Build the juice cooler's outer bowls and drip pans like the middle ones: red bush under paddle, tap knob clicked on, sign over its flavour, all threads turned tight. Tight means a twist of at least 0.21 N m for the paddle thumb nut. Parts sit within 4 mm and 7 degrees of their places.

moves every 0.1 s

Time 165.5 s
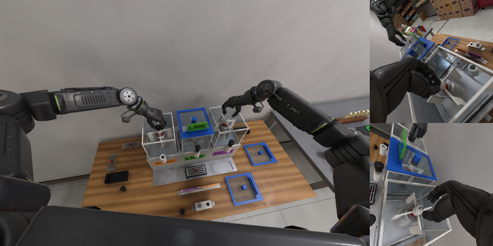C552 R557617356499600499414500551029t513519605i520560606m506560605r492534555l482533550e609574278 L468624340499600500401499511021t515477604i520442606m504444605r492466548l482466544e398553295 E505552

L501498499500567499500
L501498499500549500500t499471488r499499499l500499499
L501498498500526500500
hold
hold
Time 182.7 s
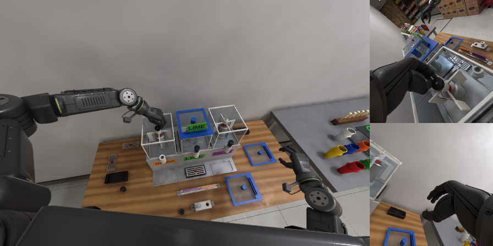C552 R609633304503578562516438577029t513519605i520560606m506560605r492534555l482533550e572617195 L469624341501600500400501498000t504456597i520446606m505449605r492466553l482467549e395555294 E505552

R505503448492493492500e488486471 Lr500500501
R502500462494495494500e492489479
R500498476e496493488
R499498487498498498500e499497495
Re500499499
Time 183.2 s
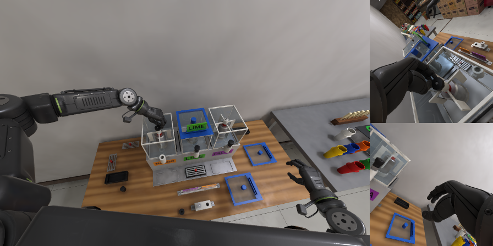C552 R611633291504582557507443582029t513519605i520560606m506560605r492534555l482533550e568612186 L469624341501600500400501498000t504456597i520446606m505449605r492466554l482467549e395555294 E505552

hold
hold
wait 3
R496498499
R495497498
hold
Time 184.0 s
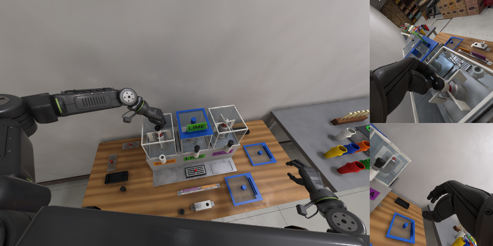C552 R610633291504582557506443582029t513519605i520560606m506560605r492534555l482533550e568612185 L469624341501600500400501498000t504456597i520446606m505449605r492466554l482467549e395555294 E505552

hold
hold
R489503502498497500500t500499500m500501500e509496498 L494503496500485501500
R478507506496493500500t500495500i500505500m500506500e517493496 L494503496499473501500t506516507
R466513511494488500500e520494499 L494502496499474500500t507519507i500500499m500498500l500500501
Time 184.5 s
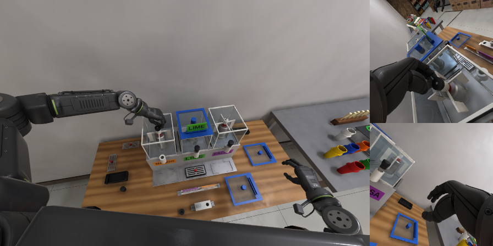C552 R606635293502584554502446584034t513516605i520563606m506563605r492534555l482533550e570611185 L469624342500600501402500479000t504455597i520447606m505449606r492466554l482467549e394553293 E505552

R457516513492485500500t500496500 L495501495t506524507i500495499m500492500r500500501
R451519516490483499500 Lt507528507i500491499m500489499
R447521517489481499500 L495501495t508529507m500491500
R446522516489480498500 L495499495t509532507
R445522514489479497500 L494495495t511535507
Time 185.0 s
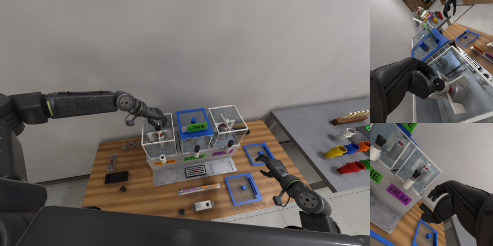C552 R585645300491591540478459589039t513514605i520565606m506566605r492534555l482533550e577612190 L468622341501600500404501472023t509473602i520438605m505437605r492466555l482467550e393551292 E505552

R446522512489480497500e509512526 L494491497500499500500t512532504
R447523511489480496500e506513528 L493486500500498499500t507516501
R449524509489480496500e504513528 L488481501501495498500t499495500
R450524505489479495500e504512528 L480481501501492497500t495488500e485492482
R450523501490479494500 L469483501502489495500
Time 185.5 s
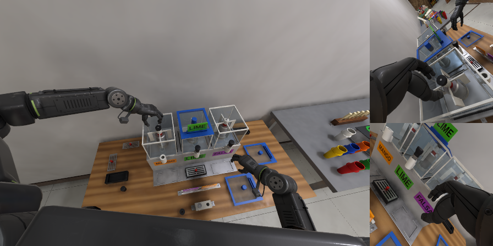C552 R563655303488597521450476583039t513514605i520565606m506566605r492534555l482533550e580617201 L463616341503600501406503466038t514488605i520438605m505437605r492466555l482467550e390549287 E505552

R451523497490480494500 L459488503503486494500
R451523494491480493500 L451495504504483492500
R452524491491480493500 L448503504504482492500t500499500
R452524486492481493500e488509517 L448514504505482492500t500499500
R453525482493484494500 L452523504505483493500
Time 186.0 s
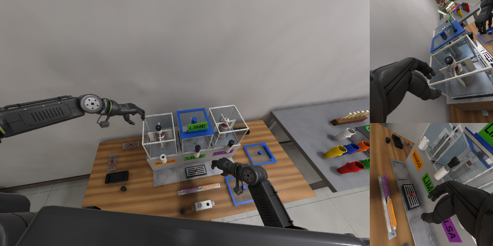C552 R542666300495600505426493567039t513514605i520565606m506566605r492534555l482533550e579621211 L443617344514599509419517444034t513485605i520438605m505437605r492466555l482467550e380551272 E505552

R452526476495487495500 L456534503505484494500
R452527471497490496500 L461542503505485495500
R452528466 L464550502504487496500
R454528462499497499500 L467554502504488497500
R457526461e481496478 L470554502504489497500
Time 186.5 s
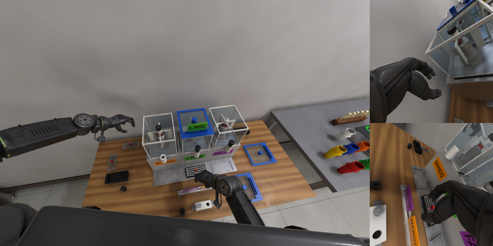C552 R521678286500600500419500558039t513514605i520565606m506566605r492534555l482533550e569623207 L427636346519596519433526430034t513484605i520438605m505437605r492466555l482467550e378559266 E505552

R461524462e489495481 L473551502504490498500
R464524461e496495485 L476545499505490497500
R466525460e496495486 L478538494505489497500
R466527458e495496488 L479528486506487497500
R468528460e496497492 L480515477506485496500
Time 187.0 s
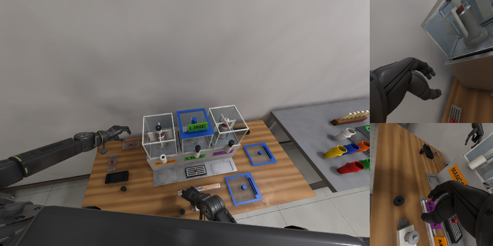C552 R506690269500600500418500558039t513514605i520565606m506566605r492534555l482533550e565621200 L416654345519594528447534423034t513484605i520438605m505437605r492466555l482467550e380576259 E505552

R472528464e493499495 L481502469507484496500
R480525472 L483488463507484496500
R486523479 L486479459508484497500
R492520487 L488471454508483497500
R496517493 L488467449509481498500
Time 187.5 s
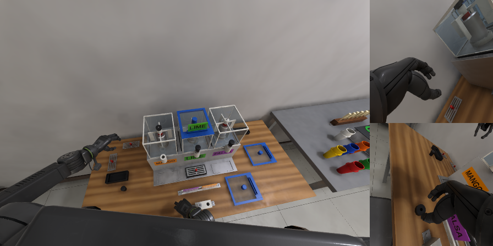C552 R498700260500600500418500558039t513514605i520565606m506566605r492534555l482533550e562621199 L409647329516589542469545416034t513484605i520438605m505437605r492466555l482467550e380582233 E505552

R499511498 L487465448509481498500
L488465450509482499500
L490470457508484499500
R501500500 L493475465507487499500
L497484477505491499500
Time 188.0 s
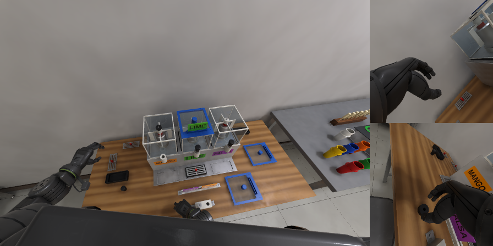C552 R497702260500600500418499558039t513514605i520565606m506566605r492534555l482533550e561621201 L403634310505584555490555417034t513484605i520438605m505437605r492466555l482467550e391582201 E505552

L500491489
hold
hold
hold
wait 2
R502500500
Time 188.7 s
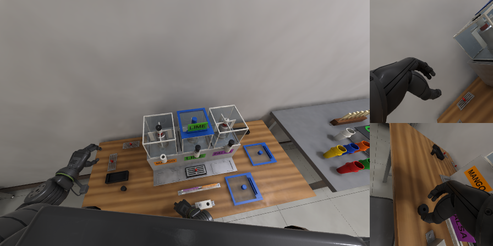C552 R497702260500600500418500558039t513514605i520565606m506566605r492534555l482533550e561621200 L403633309504583556492556418034t513484605i520438605m505437605r492466555l482467550e394583196 E505552

R503501501 L503499501e498498501
R504501502 L503500501e498499502
L503500501e499499501
R502501501
hold
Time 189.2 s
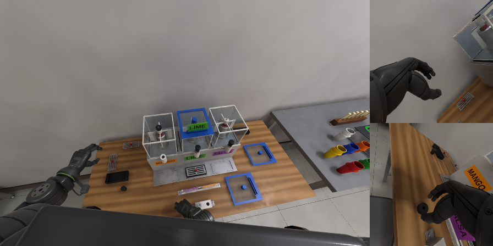C552 R498703260500600500418500558039t513514605i520565606m506566605r492534555l482533550e561621201 L404633309504583556492556418034t513484605i520438605m505437605r492466555l482467550e394583197 E505552

hold
hold
R501503500
R501508500
R501514500
R501517500t500504500i500497500m500497500
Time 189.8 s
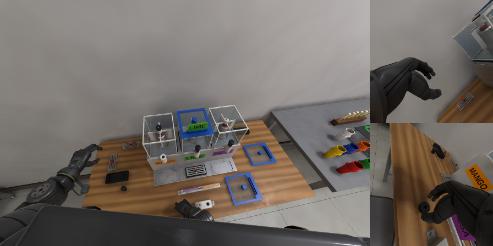C552 R498705260500600500418500558039t513514605i520565606m506566605r492534555l482533550e561622202 L404633309504583556492556418034t513484605i520438605m505437605r492466555l482467550e394583197 E505552

R501515500t500506500i500495500m500495500
R501510500t500506500i500495500m500495500
R501505500t500505500i500494500m500495500
Rt500504500i500494500m500495500
Rt500502500i500494500m500495500
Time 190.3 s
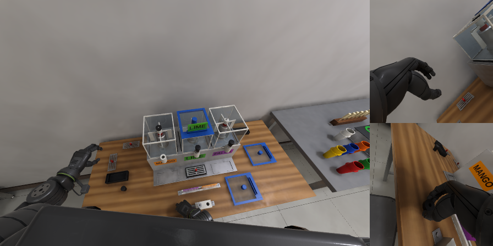C552 R498710260500600500418499558026t513520605i520558606m506559605r492534555l482533550e560623205 L404633309504583556492556418034t513484605i520438605m505437605r492466555l482467550e394583197 E505552

Ri500498499m500499499
Rt501509498i499497499m499498499r500500499l500500499
Rt501516496i499495498m499496498r500500497l500500498
Rt502517495i499493498m500494498
Ri499491498m500493498l501500498
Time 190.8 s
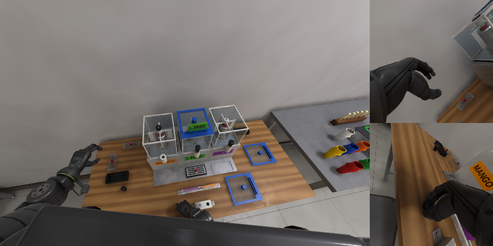C552 R498710260500600500418500558023t513522604i520558605m505558605r492534553l482533548e560623205 L404633309504583556492556418034t513484605i520438605m505437605r492466555l482467550e394583197 E505552

Rr500500498l501500498
Rt501514496r500500498
Rr500500498l500500498
hold
R501495500r500500498l500500498
R501490501
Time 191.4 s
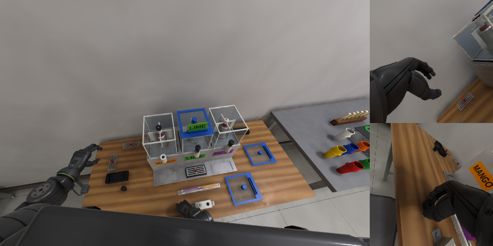C552 R498709260500600500418499558023t513522604i520557606m505558605r492533550l482533545e561623204 L404633309504583556492556418034t513484605i520438605m505437605r492466555l482467550e394583197 E505552

R503482504500499500500
R506474509500498500500r500501498l500501499
R510466515500496500500
R514459522500495500500
R518453529500493500500
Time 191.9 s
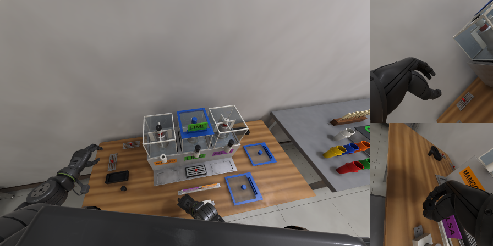C552 R502696266500600500416500554023t513522604i520557606m505558605r492534548l482534544e566622204 L404633309504583556492557418034t513484605i520438605m505437605r492466555l482467550e394583197 E505552

R522448534500492500500
R523446537500491500500t500514496r500501499l500501499e530501526
R524446538500491500500
R523446538500491500500
R524445538500491500500 L501499500
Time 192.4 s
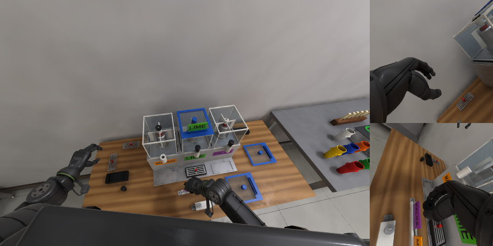C552 R511672281500600501409500543023t512522604i520557606m505558605r492535547l482535543e579622215 L404633309504583556492556418034t513484605i520438605m505437605r492466555l482467550e394583197 E505552

R524445537500492500500t502514496r499501500
R524445537499492501500
R524446537499491501500e530488553
R523446537500491500500e538478562
R524446537500491500500e544467566
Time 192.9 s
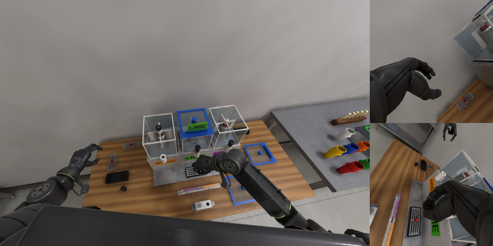C552 R521649297500600501405500530023t512522604i520557606m505558605r491536547l482535543e591618236 L404633309504583556492556418034t513484605i520438605m505437605r492466555l482467550e394583197 E505552

R524446537500492500500e542458564
R524446537499491501500e538452559
R524446537500491501500e532448554
R524447537500491501500e527446548
R525448538500492500500e521446542
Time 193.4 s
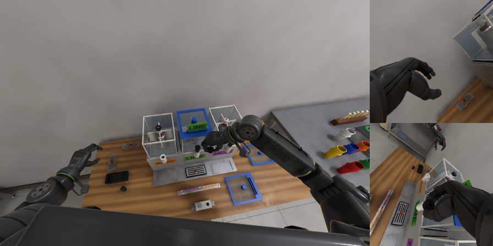C552 R531625313499600500401499517023t512522604i520557606m505558605r491536547l482535543e607598261 L404633309504583556492556418034t513484605i520438605m505437605r492466555l482467550e394583196 E505552

R526451540500491500500e515447538
R527456543500490500500e509450534
R529467546500489501500e503455531
R531477549500489501500e497459530
R533490552500488500500e491465530
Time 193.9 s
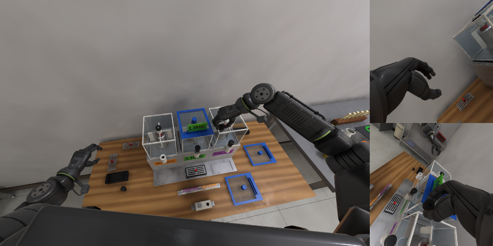C552 R544610333499600499400499501023t512522604i520557606m505558605r491536547l482535543e611577275 L404633309504583556492556418034t513484605i520438605m505437605r492466555l482467550e394583196 E505552

R534500553500488500500e484469532
R532509550501488500500e478476532
R529514545501490500500e474482530
R522518534501492499500e475488525
R516519524501494499500e477493521
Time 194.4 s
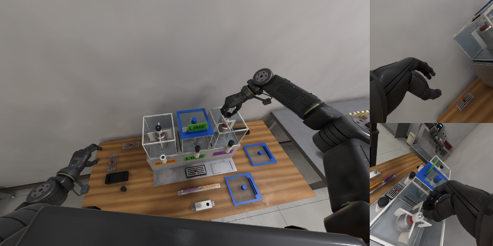C552 R556615353498600499401498486023t512522604i520557606m505558605r491536547l482535543e602567288 L404633308504583556492556418034t513484605i520438605m505437605r492466555l482467550e394583196 E505552

R509518513e484497514
R505515505e491500507
R502510500
hold
hold
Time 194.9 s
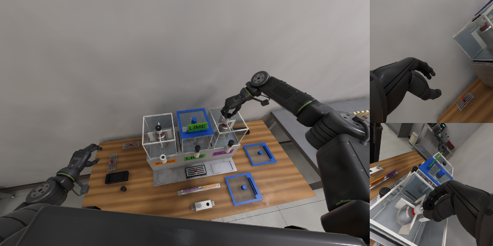C552 R558620356499600500401499484023t512522604i520557606m505558605r491536547l482535543e598566292 L404633308504583556492556418034t513484605i520438605m505437605r492466555l482467550e394583196 E505552

hold
R500500499
hold
R500501498499500500500
R500502498e497497504
R500503498499500499500e497496504
R500504499e497496504
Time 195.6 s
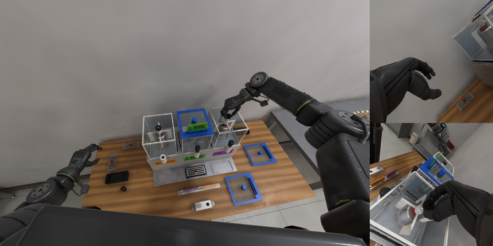C552 R558621356500600498401499484023t512522604i520557606m505558605r491536547l482535543e597566292 L404633308504583556492556418034t513484605i520438605m505437605r492466555l482467550e394583196 E505552

R500505498e498498503
R500505499500500500500e497499503
R500506498e498499502
R501506499e498498501
R501506498
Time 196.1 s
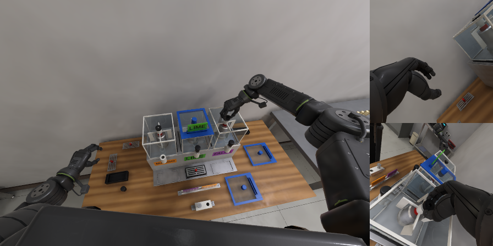C552 R558624356500600498401500484023t512522604i520557606m505558605r491536547l482535543e597565293 L404633308504583556492556418034t513484605i520438605m505437605r492466555l482467550e394583196 E505552

R501505499
R500503499
R501499499
R501499499
hold
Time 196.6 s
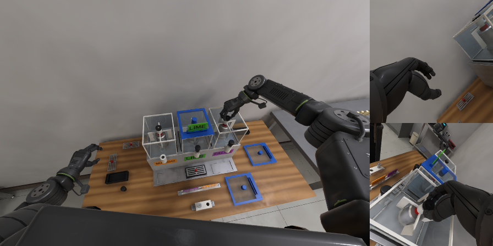C552 R558624356500600498401500484023t512522604i520557606m505558605r491536547l482535543e597565293 L404633309504583556492556418034t513484605i520438605m505437605r492466555l482467550e394583196 E505552

hold
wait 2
R501500499500504500500
R501500499500523500500t502522493i498486496m500489496
R501500499500545499500t503529489i498483494m500486494
R501500499500561499500t504530488e542486466
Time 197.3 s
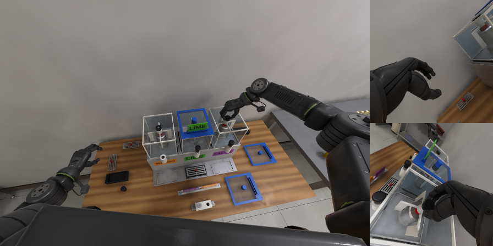C552 R558624356501600498401501515022t512522604i521556605m506557605r491536547l482535543e602565289 L404633309504583556492556418034t513484605i520438605m505437605r492466555l482467550e394583196 E505552

R502500499501567499500i497482494
R501500499501564500500m499486495
R501500498501559500500
R500500498500555501500
R500500498500556500500
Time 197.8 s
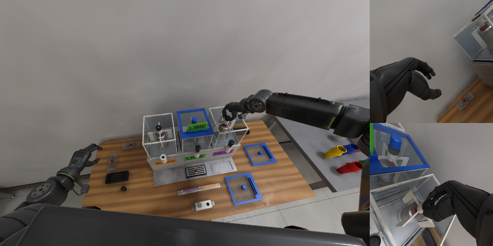C552 R558624356500600497452503588022t512523604i520556605m505557605r491536547l482535543e612555281 L404633309504583556492556418034t513484605i520438605m505437605r492466555l482467550e394583196 E505552

R501500499501559500500
R501499499501563499500
R501499499501566498500e477512522
R501500499501569498500e464500533
R501500499501565498500t502522493i498487496m500490496e456485538
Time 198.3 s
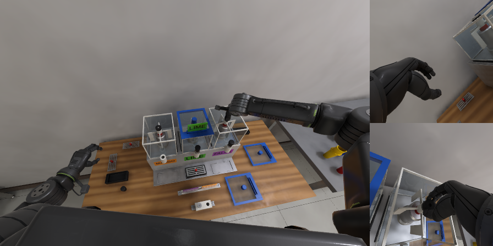C552 R557625356499600498544502590022t513522604i520556605m505557605r491536547l482535543e606558287 L404633309504583556492556418034t513484605i520438605m505437605r492466555l482467550e394583196 E505552

R500499498501545498500t501507498i499496499m500497499e466480528
R500498498502518498500t500499500i500501500m500501500e481481515
R501499498501483499500i500502500m500501500
R501499498500455500500t501499500i500502500m500501500
R502499497500438500500t501498500i500502500m500502500
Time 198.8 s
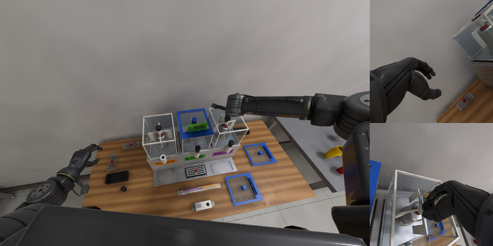C552 R557625356500600500541500591027t513520605i520559606m505560605r491536547l482535543e601551291 L404633308504583556492556418034t513484605i520438605m505437605r492466555l482467550e394583196 E505552

R502499498500433500500t500495500i500504500m500505500r500500501l500500501e530490473
R501499498500436500500r500500503l500498502
R500499498500441501500t500498500m500502500r500499503l501498505
R500498500501447501500m500499500r500498505l500499503
R501498501502454501500r500500503l500500501
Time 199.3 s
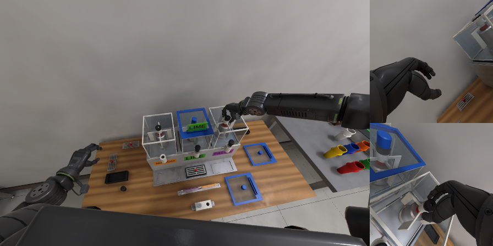C552 R557624355501600499453501588034t513516605i520563606m505563605r491534552l481533547e610545284 L404633309504583556492556418034t513484605i520438605m505437605r492466555l482467550e393582196 E505552

R501498502502459501500r500501503l500500501e506521496
R501498501501459501500t500503500i500496500m500497500r500500503l501499503
R502499500500451500500t500505500i500494500m500495500
R502499499500442501500t500505500i500494500m500495500
R500499499500435501500t500505500m500495500
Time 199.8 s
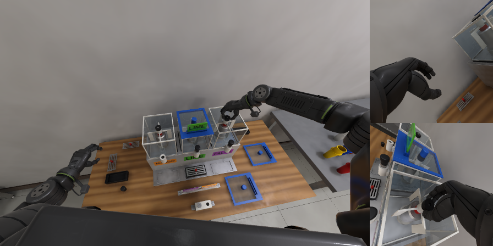C552 R557624356501600499407501536026t513521605i520559606m505559606r491534555l482532550e609557284 L404633309504583556492556418034t513484605i520438605m505437605r492466555l482467550e393583196 E505552

R498499498500437502500t500504500i499498499m500500499
R499499497501472501500t501509498i499492498m500495498
R500500497501516500500t502521493i498487496m500490496r500500498l500501498e512495490
R501499497500552499500t503532487i498484495m500486495l501500498
R501499497500565499500r500500498l501500498
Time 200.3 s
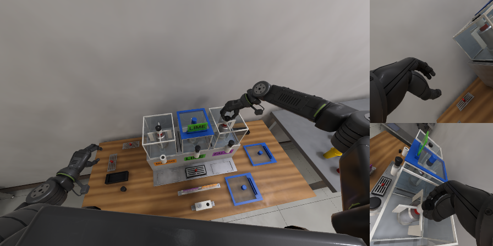C552 R557624356501600499406501533022t512522604i520557605m505557605r491534553l482533548e606560286 L404633308504583556492556418034t513484605i520438605m505437605r492466555l482467550e394583196 E505552

R500499498501562501500m499486494r500500498l501501498e520466484
R500499498501554501500t505528488r500500498l501500498
R499499497501548502500r500500498l500500498e505478496
R499499498500549501500e504501496 Le499499501
R499499498500555501500r500500498l500500498
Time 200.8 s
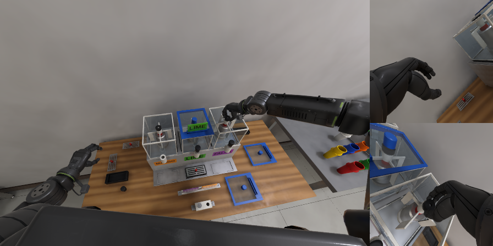C552 R557624355500600499459501591021t510523604i520557605m504557605r492534551l482533545e612550281 L404633308504583556492556418034t513484605i520438605m505437605r492466555l482467550e394583196 E505552

R500498499501561500500
R500498499502566499500e482513518
R500499499501568499500t506528488i498484495r500501498l500501499e469507529
R499499499501569499500t505527489e459492536
R500499499500555499500t502514496i499493498m501493498r500500499e460484533
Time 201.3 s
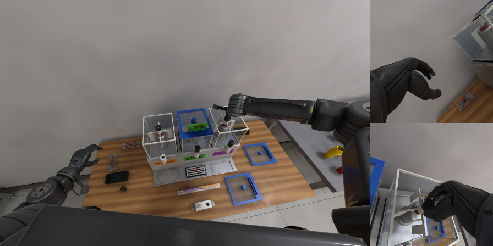C552 R557625356499600500553500585021t511523604i521557605m504557605r492535548l482534543e604555289 L404633309504583556492556418034t513484605i520438605m505437605r492466555l482467550e394582196 E505552

R500499499500534499500t499500500i499500500m500500501r500499501l500499501
R501499499500500499500t500499500i499501500m500501500e492483505 Le499500502
R501499498500468499500t501499500i500502500m499501500e515488489
R502499498500444500500t502499500i500503500m500502499
R502499497499434500500t501498500i500504500m500503500
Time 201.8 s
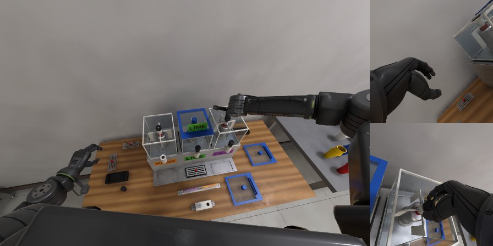C552 R557624356500600500531500595028t511520604i520560605m504560605r492534549l482533544e602548291 L404633308504583556492556418034t513484605i520438605m505437605r492466555l482467550e394582196 E505552

R502500498500434500500t501496500m501504500r500500502l501500501e526490476
R501500498500439500500m501502500
R500499499500444501500t501498500m501500500r500501504l500500503
R501497500501452501500r500500503l500500503
R501497502502459501500r500501503e504506497
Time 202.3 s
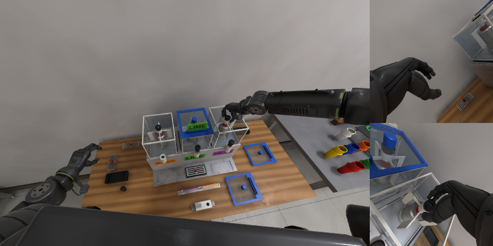C552 R557624355501600499448501586033t512516604i520562605m505562605r492534553l482533548e608541285 L404632309504583556492556418034t513484605i520438605m505437605r492466555l482467550e393582196 E505552

R501497502502463501500r500500502e511534493
R502499500500461501500t500504500i500496500m500496500l500500502
R503500499500451500500t500505500i500494500m500495500r500499501
R501500498500441501500m500495500
R499500498500434501500t500504500i500499500m501500500
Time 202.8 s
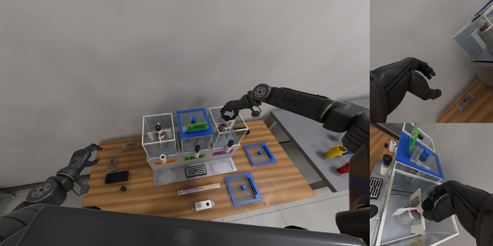C552 R557624356501600499405501532026t513521604i521560606m505558606r492534555l482533550e608557285 L404633309504583556492556418034t513484605i520438605m505437605r492466555l482467550e393582196 E505552

R498499498500442502500t500504500
R499499498501481501500t500505499i499495499m500496499e488505509
R500499498501525500500t501516495i498489497m499490497r500500498l501500499
R501499498500556499500t502528489i498485495m499486494l501500498e533479474
R501499497500564500500t501522493i498489497m500491497r500500497
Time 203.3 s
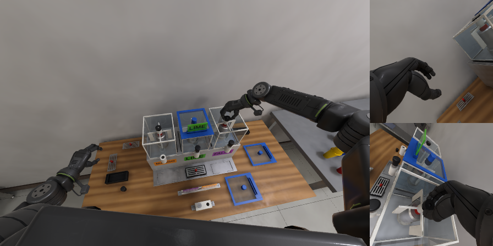C552 R557624356501600499407501537022t513522604i520557605m505557605r492534554l482533548e607559286 L404633308504583556492556418034t513484605i520438605m505437605r492466555l482467550e393582196 E505552

R500498498501557501500t503523492i498488497m500489496l501500498e515460488 Le498500501
R499498499501547501500t503525490i498486496m500487495r500500498l500500498
R499499499501540501500t504528488i498484495m500486494r500500498l500500498e490452507
R499499497500538500500r500500498l500500498
R499499497500541500500t505529488r500500498
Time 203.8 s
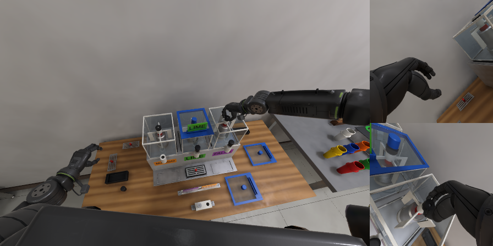C552 R557625355500600499452501588021t511523604i521556605m506557605r492533550l482533545e608542285 L404633309504583556492556418034t513484605i520438605m505437605r492466555l482467550e393582196 E505552

R500499498500545500500r500500498l500501498
R500498499501551500500e496516506
R501498499501559500500e484513516
R500498499501565499500t507528489m499485494r500501499l500501499
R500498499501569499500e463509530
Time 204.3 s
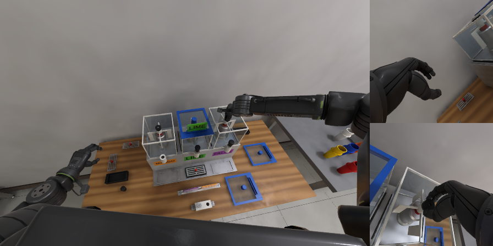C552 R557624356499600500533500595022t513523604i521556605m506557605r492534548l482534543e604546289 L404633308504583556492556418034t513484605i520438605m505437605r492466555l482467550e393582196 E505552

R500498499501557499500e464504527
R500498498500535499500
Rt505529488r499501499
hold
hold
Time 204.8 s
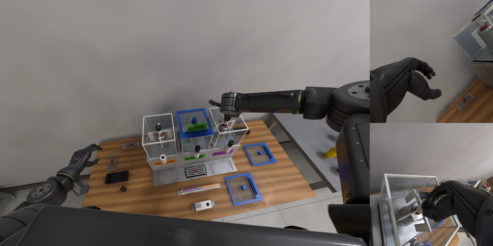C552 R557625355500600500568500574022t514522604i521556605m506556605r491535547l482535543e595547295 L404633308504583556492556418034t513484605i520438605m505437605r492466555l482467550e393582196 E505552

Rt504525490i497486495m499488495r500501499
Rt504520493i497489496m499491496
Rl500501500
R499497498t503520493
R499497497m500491497
